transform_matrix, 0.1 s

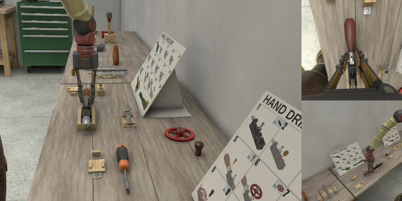R 533 225 832, 0 -1 -100, 94 -35 0, 24. Base. Camera 133 -909 1255, 49 80 -34, 86 -51 4
matrix: 0.352 0.936 -0.002 0.533 0.936 -0.352 -0.007 0.225 -0.007 0.001 -1.000 0.832; gripper: 0.024
base: 0.000 0.000 0.000

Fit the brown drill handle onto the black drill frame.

matrix: 0.352 0.936 -0.001 0.531 0.936 -0.352 -0.005 0.220 -0.005 0.001 -1.000 0.832; gripper: 0.000
